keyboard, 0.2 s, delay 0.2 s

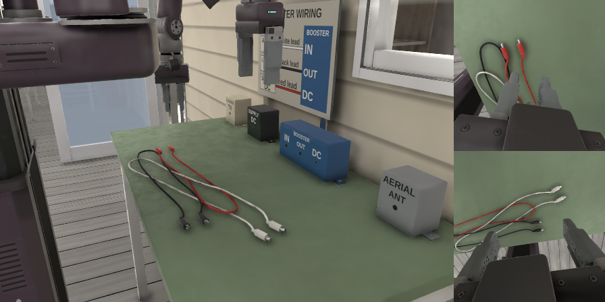R 56 100 681, 0 100 0, 39 0 -92, 94. L -160 244 1037, 1 100 0, 100 -1 6, 30. Base. Camera 1145, -1 35 94, 100 2 0

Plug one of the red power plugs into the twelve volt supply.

L> a15 f24 s4 q8
